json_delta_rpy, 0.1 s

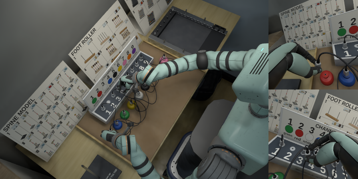R 565 72 152, 8 43 -90, 99 -15 1, 0, tips 14 30 104, 23 46 106, 6 38 53. L 498 275 135, 27 -36 -89, -88 -48 -8, 2, tips 13 -29 104, 13 -48 105, 5 -38 53. Base. Camera 161 461 1273, 29 -34 -90, -83 -56 -5

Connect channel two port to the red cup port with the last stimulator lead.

{"right": {"position": {"x": 13.1, "y": 17.2, "z": 0.6}, "rotation": {"roll": 3.5, "pitch": -0.2, "yaw": -0.3}, "index": {"index_x": -0.7, "index_y": -1.1, "index_z": -1.2}}, "left": {"position": {"x": 6.3, "y": 0.8, "z": -4.9}, "rotation": {"roll": -3.4, "pitch": -1.0, "yaw": 1.1}, "grip": 0.00}}
